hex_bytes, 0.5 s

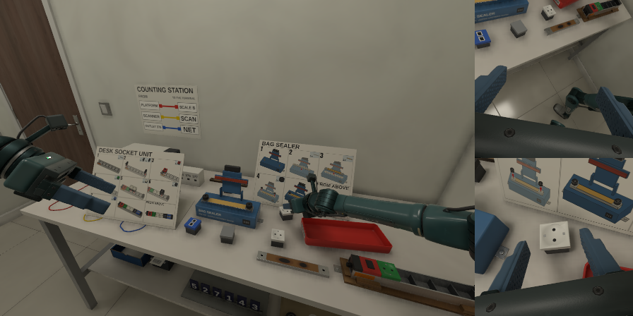R 220 468 595, -18 63 75, 97 -1 24, 62. L -263 222 311, 72 66 22, 48 -24 -84, 110. Base. Camera 564, 0 41 91, 100 0 0

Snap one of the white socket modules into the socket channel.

87678F91A7648378706FB800800800800800800000800800800
